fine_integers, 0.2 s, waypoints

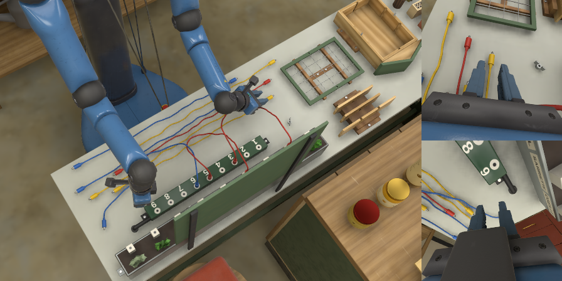R 588 -243 121, -1 -14 -99, 91 -41 5, 26. L 485 319 57, 0 76 -64, 100 0 0, 26. Base. Camera 997 -348 1620, -28 25 -93, 56 83 6
58819,-24340,12141,25444,16416,-1191,2590,48531,31931,5659,-17063,-17017,-7948,2555,0,0,0

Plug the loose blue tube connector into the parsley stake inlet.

58233,-25997,12194,23985,18027,-2089,2590,48538,31938,5654,-17064,-17017,-7946,2555,-13,0,1
